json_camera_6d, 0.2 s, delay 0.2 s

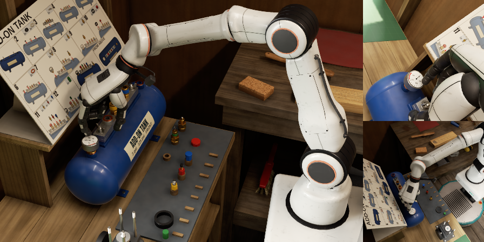R -224 19 1579, -2 78 62, -96 16 -23, 38, tips 21 28 176, 22 112 179, 9 62 105, -14 57 94, -30 55 85. Base. Camera 1263, 1 -78 -63
{"arm": {"position": [-0.224, 0.019, 1.579], "rotation": [0.283, 0.602, -0.746, -0.959, 0.160, -0.234], "gripper": 0.038, "thumb": [0.021, 0.028, 0.176], "index": [0.022, 0.112, 0.179], "middle": [0.009, 0.062, 0.105], "ring": [-0.014, 0.057, 0.094], "little": [-0.030, 0.055, 0.085]}, "base": [0.000, 0.000, 0.000]}

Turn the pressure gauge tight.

{"arm": {"position": [-0.206, 0.025, 1.574], "rotation": [0.280, 0.608, -0.743, -0.960, 0.178, -0.217], "gripper": 0.036, "thumb": [0.021, 0.028, 0.176], "index": [0.020, 0.107, 0.178], "middle": [0.008, 0.062, 0.105], "ring": [-0.014, 0.057, 0.094], "little": [-0.030, 0.055, 0.084]}, "base": [0.000, 0.000, 0.000]}
